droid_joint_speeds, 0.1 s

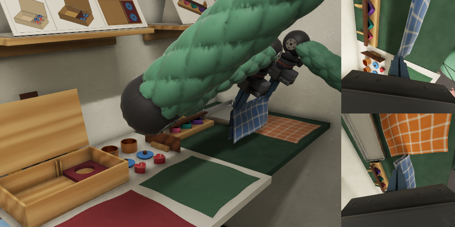R joints 3 8 -5 119 10 -95 88, 670 -222 170, 42 9 -90, -88 -18 -43, 2. L joints 43 26 -75 115 22 -98 -3, 628 -15 169, 43 8 -90, -88 -18 -44, 2. Torso joints 915. Camera -91 787 475, 77 -56 -30, -60 -80 -2

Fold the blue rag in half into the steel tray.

[0.13, 0.17, 0.29, -0.20, 0.32, 0.08, -0.20, 1.00, 0.12, -0.41, -0.02, -0.39, -0.04, -0.04, -0.02, 1.00, -0.003]
